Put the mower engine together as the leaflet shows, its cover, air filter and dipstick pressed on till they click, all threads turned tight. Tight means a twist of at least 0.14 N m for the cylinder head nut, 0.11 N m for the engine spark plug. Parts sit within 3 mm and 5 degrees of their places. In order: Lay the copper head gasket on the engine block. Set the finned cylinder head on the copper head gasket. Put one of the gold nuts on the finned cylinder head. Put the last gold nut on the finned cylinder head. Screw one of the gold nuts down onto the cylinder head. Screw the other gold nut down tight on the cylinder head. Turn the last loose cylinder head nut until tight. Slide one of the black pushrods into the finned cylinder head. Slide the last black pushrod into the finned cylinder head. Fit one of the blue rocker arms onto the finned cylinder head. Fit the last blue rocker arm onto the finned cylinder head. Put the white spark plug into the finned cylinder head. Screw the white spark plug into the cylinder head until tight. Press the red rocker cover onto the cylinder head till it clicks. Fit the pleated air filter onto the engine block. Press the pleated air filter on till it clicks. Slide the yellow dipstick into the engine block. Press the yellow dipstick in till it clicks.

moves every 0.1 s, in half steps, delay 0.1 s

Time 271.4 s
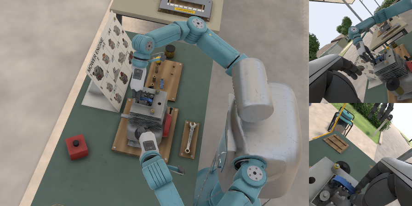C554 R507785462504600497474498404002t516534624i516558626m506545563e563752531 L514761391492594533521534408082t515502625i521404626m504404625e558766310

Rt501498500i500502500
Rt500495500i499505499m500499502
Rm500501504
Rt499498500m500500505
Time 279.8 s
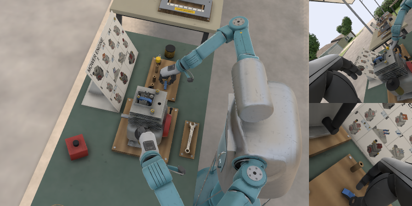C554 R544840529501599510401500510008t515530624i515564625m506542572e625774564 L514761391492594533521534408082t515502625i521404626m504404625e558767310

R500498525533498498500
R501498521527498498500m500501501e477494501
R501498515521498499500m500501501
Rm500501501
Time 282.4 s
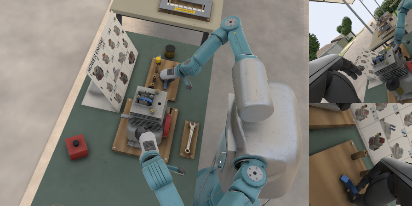C554 R544845535503594534400500510001t515535625i516559626m506543574e617775564 L514761391492594533521534408082t515502625i521404626m504404625e558766310

R502500500t502516494m500500497
R502490500i503484494m500500497
R500478500t501513496i502487495m500500497
R500466500t500508498i501491497m500500497
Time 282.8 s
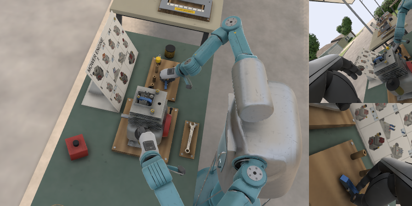C554 R545844535504594534401500510000t515536624i516558626m506544570e618775564 L513761391492594533521534408082t515502625i521404626m504404625e558766310

R500460500t501507498i501493498m500500497
R500466500m500500497
R500474500t501508498m500500497
Rt500509497i501491497m500500497
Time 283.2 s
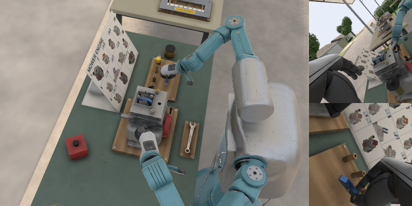C554 R545837535504594534401500510000t515536624i516558626m507544566e620773564 L514761391492594533521534408082t515502625i521404626m504404625e558766310

R500496500t501511497i502489496
Rt501512496i502488495m500501498
Rt501513496i502486495
R497498497500498500500t502516494i502484494
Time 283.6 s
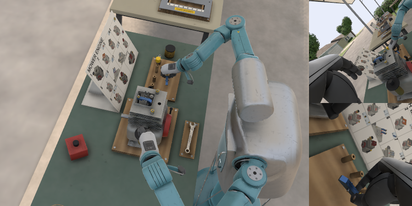C554 R545836535504594534400500510000t515536624i516558625m507545564e621773564 L513761391492594533521534408082t515502625i521404626m504404625e558766310

R489484485500490500500
R478466470500480500500
R465448455500470500500t502515495
R458434443498462500500
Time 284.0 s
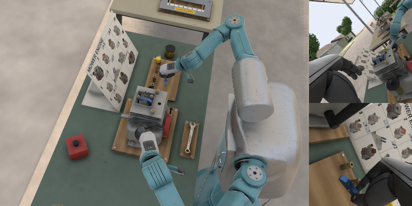C554 R541831531500594535400500499000t515537624i516558626m507545563e619772564 L514761391492594533521534408082t515502625i521404626m504404625e558766310

R456426436498458501500
R454424434498454501500e460466495
R456424434500454502500
R458424433500456500500
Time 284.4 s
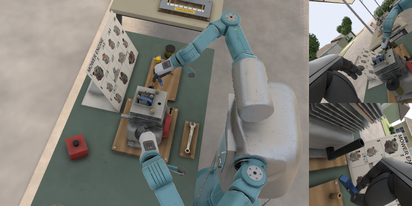C554 R531815517489594532405500467000t515536624i516558625m507545563e611767563 L514760391492594533521534408082t515502625i521404626m504404625e558766310

R461426431498456500500
R461424429498454501500
R466424428498454501500
R468424427498454500500e451456472
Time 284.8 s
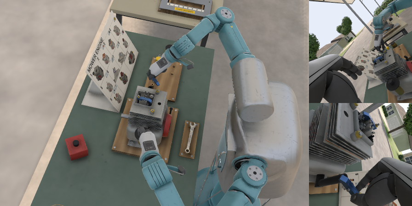C554 R522798501478594526422499438000t515536624i516558625m507545563e600759559 L514761391492594533521534408082t515502625i521404626m504404625e558766310

R468428425498454500500
R470436425498454500500
R474450426498456500500
R478464429498458500500
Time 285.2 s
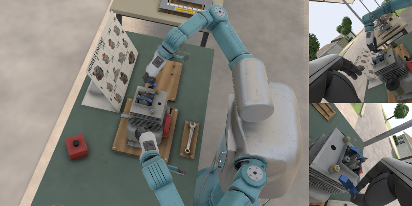C554 R515783485472595516448499415000t515536624i516558625m507545563e588751552 L514761391492594533521534408082t515502625i521404626m504404625e558766310

R480474436498462500500
R484482447498468500500
R490498465500480500500e476498480
R494512480500488502500e490500491
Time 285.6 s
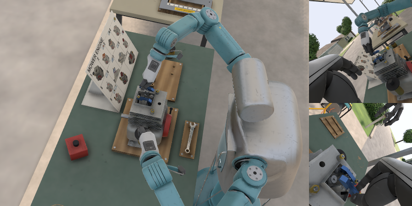C554 R511778471469595507472498404000t515536624i516558625m507545563e577749544 L513761391492594533521534408082t515502625i521404626m504404625e558766310

hold
R500504498
hold
Rt502511497i502489497m500500499
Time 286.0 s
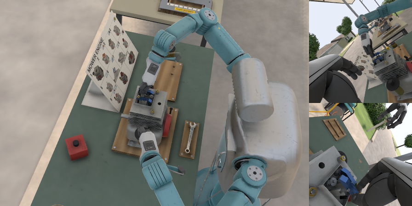C554 R511780469468595506475497403000t515536624i516558625m507545563e575749543 L514761391492594533521534408082t515502625i521404626m504404625e558766310

Rt501507498i501493498
R500504502499498498500
R500508502499496496500m500500501
R500510502499498496500t501507498
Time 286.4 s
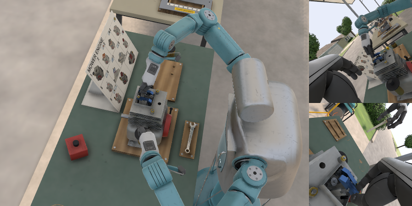C554 R511781470469595505476497403001t515536624i516558626m507545562e575749543 L514761391492594533521534408082t515502625i521404626m504404625e558766310

R500512500
R500512500
R500510500
R500510500
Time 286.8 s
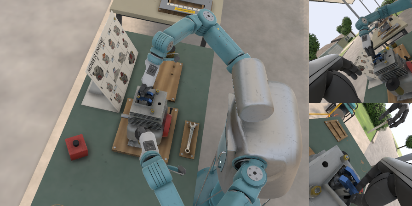C554 R511783470471596504476497403001t515536624i516558626m507545563e575751543 L514761391492594533521534408082t515502625i521404626m504404625e558766310

R500510500
hold
R500502500
hold
